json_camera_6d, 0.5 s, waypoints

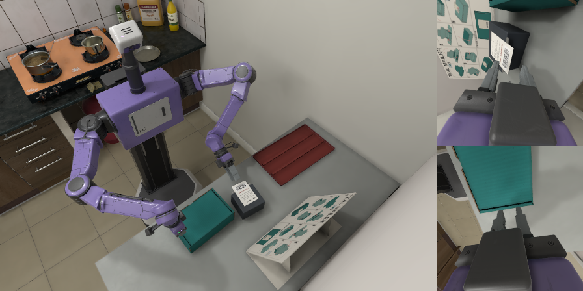R -156 339 1094, 12 54 83, 64 60 -48, 26. L 79 154 1305, 48 88 3, -27 12 95, 46. Base. Camera 1215, -1 -62 -78
{"right": {"position": [-0.156, 0.339, 1.094], "rotation": [0.761, -0.588, 0.274, 0.638, 0.601, -0.481], "gripper": 0.026}, "left": {"position": [0.079, 0.154, 1.305], "rotation": [-0.835, 0.464, -0.296, -0.272, 0.119, 0.955], "gripper": 0.046}, "base": [0.000, 0.000, 0.000]}

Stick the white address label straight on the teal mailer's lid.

{"right": {"position": [-0.156, 0.339, 1.095], "rotation": [0.762, -0.585, 0.279, 0.638, 0.600, -0.484], "gripper": 0.026}, "left": {"position": [0.098, 0.181, 1.288], "rotation": [-0.835, 0.464, -0.296, -0.273, 0.117, 0.955], "gripper": 0.000}, "base": [0.000, 0.000, 0.000]}
